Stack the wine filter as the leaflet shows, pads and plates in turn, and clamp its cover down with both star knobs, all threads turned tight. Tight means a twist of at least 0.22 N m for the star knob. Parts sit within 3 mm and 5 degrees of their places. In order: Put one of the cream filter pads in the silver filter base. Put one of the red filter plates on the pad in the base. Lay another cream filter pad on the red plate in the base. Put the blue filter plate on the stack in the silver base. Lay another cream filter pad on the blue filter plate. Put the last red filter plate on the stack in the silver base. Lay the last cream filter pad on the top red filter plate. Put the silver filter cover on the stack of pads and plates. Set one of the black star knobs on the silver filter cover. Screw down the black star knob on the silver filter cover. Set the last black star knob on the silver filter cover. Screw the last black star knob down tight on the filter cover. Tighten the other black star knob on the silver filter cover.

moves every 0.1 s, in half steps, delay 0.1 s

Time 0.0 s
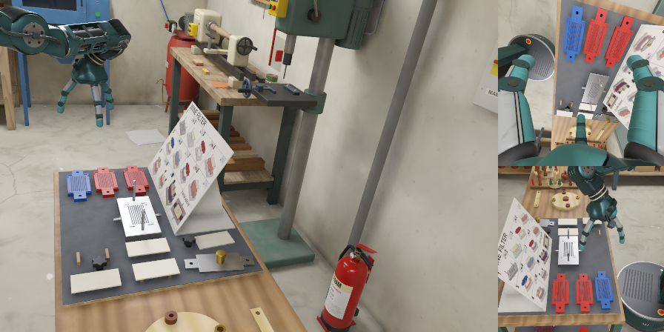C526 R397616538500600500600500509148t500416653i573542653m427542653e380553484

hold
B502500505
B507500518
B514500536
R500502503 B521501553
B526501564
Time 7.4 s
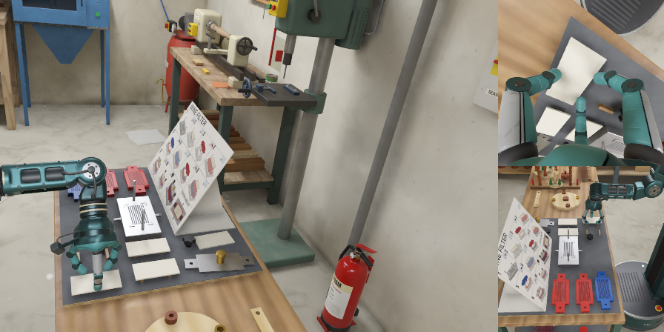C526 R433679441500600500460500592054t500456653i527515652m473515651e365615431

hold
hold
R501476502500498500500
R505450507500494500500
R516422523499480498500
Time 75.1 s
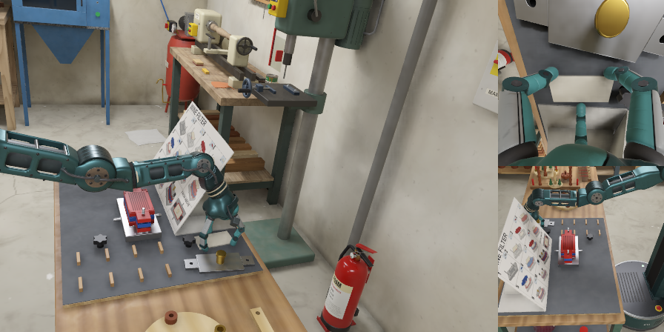C526 R501682492500600500400500504078t500453653i541524653m458524653e425621463

Rt500513500i490494500m503498500
Rt500513500i499500500m498501500
Rt500514499
Rt500504498i495497499m506496499
Rt500505497i489494497m513493498
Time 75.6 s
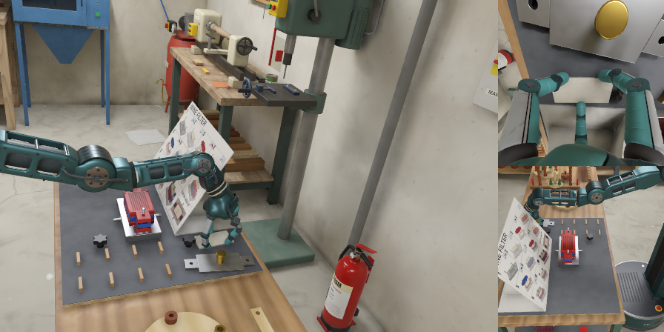C526 R502682492500600500400500504061t500470653i534520653m460523653e425621463

Rt500507496i486492496m517490496
hold
Rt500507498
hold
hold
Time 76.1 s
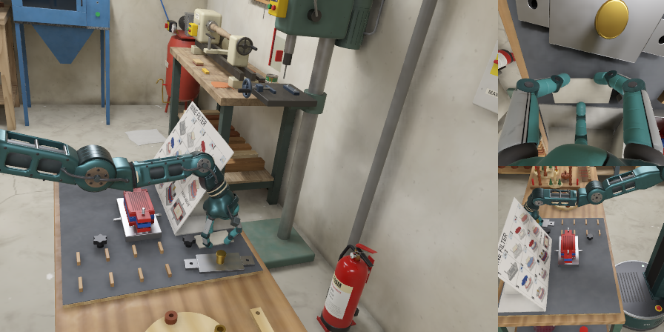C526 R502682492500600500400500504055t500471651i528516652m460523653e425621463

R502486496500502500500
R506468488501508502500
R515454475505522504500
R518454466511536505500
R520454455513554505500
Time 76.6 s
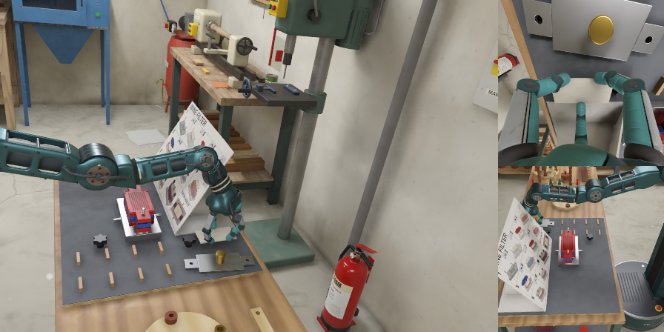C526 R503676489499600503401498514055t500471652i528516651m460523653e427619462

R519456450516566506500
R519456450518576505500
R514462457518578505500
R511468463518580502500
R507474471517580500500
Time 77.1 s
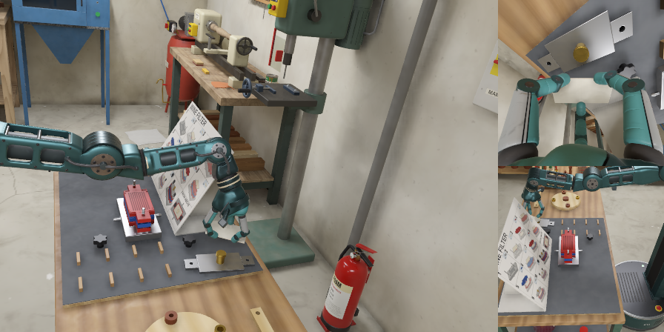C526 R508666479500598518423489563055t500471652i528516651m460523653e432609456

R501482484514580500500
R495488496513580501500
R489496505516580501500
R486500512516580501500
R487502516517580500500
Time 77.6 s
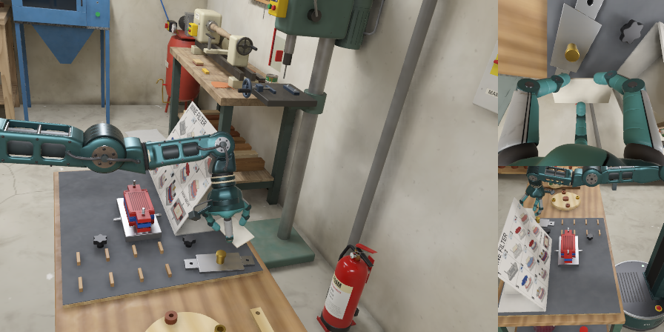C526 R508662476518595526489476596055t500471652i528516651m460523653e434603455

R489500520516578499500
R491502518519578499500
R494496519522578500500
R497492514524580500500
R500488510526578502500
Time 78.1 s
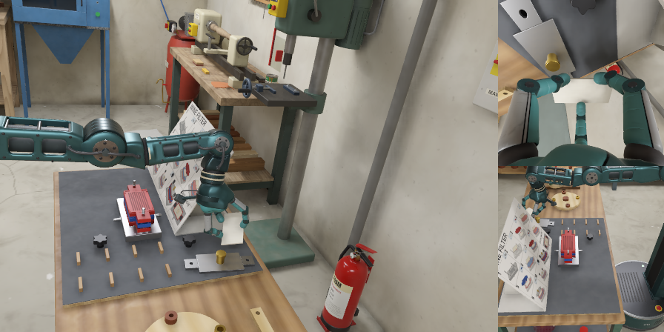C526 R506661480536591522551461576055t500471652i528516651m460523653e433601457

R502484506525578505500
R501482504526578506500
R498478504526578509500
R494478502525576512500
R491472504523576516500
